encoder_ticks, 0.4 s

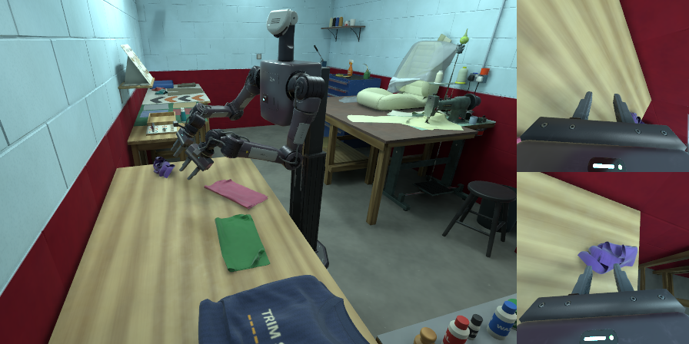R joints 15 43 -23 109 -51 -69 74, 548 -277 921, 59 -21 -78, 7 -95 31, 39. L joints 7 -6 -1 106 -46 -72 90, 565 71 949, 56 -33 -76, 45 -65 61, 39. Torso joints 781. Base. Camera 771 1189 1463, -40 -82 -42, -90 44 0
2214,2536,1792,3293,1466,1264,2886,39,2133,1980,2033,3252,1522,1233,3069,39,781,0,0,2048

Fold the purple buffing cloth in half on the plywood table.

2296,2666,1576,3317,1659,1287,2724,39,2133,1980,2033,3252,1522,1233,3069,39,781,0,0,2048
